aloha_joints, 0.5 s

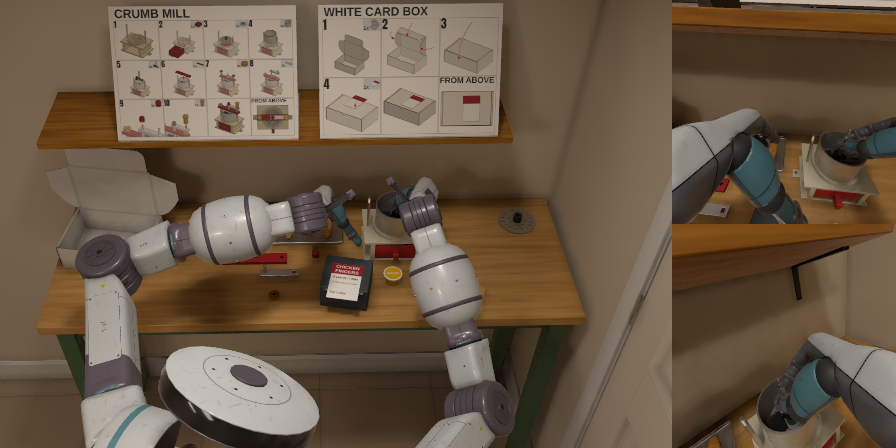R joints 101 19 -39 81 31 -70 80, 1025 -27 1008, 36 61 -71, 88 -47 4, 1, tips 22 44 152, 24 75 154, 9 56 79. L joints 127 38 -81 101 48 -80 115, 902 78 1009, 36 -41 -84, -76 -65 -1, 84, tips 21 14 152, 21 -128 153, 9 -54 93. Torso joints 283. Base. Camera -400 -335 2303, 69 23 -69, 32 -95 1
[2.221, 0.669, -1.405, 1.767, 0.845, -1.404, 2.003, 0.71, 0.021, 0.014, 0.152, 0.021, -0.128, 0.153, 0.009, -0.054, 0.093, 1.765, 0.331, -0.685, 1.417, 0.538, -1.229, 1.397, 0.01, 0.022, 0.044, 0.152, 0.024, 0.075, 0.154, 0.009, 0.056, 0.079, 0.283, 0.000, 0.000, 0.000]

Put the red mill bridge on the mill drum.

[2.222, 0.669, -1.405, 1.767, 0.845, -1.404, 2.003, 0.71, 0.021, 0.014, 0.152, 0.021, -0.130, 0.153, 0.009, -0.054, 0.093, 1.765, 0.331, -0.685, 1.418, 0.538, -1.229, 1.397, 0.16, 0.021, 0.030, 0.153, 0.023, 0.086, 0.155, 0.009, 0.055, 0.091, 0.283, 0.000, 0.000, 0.000]
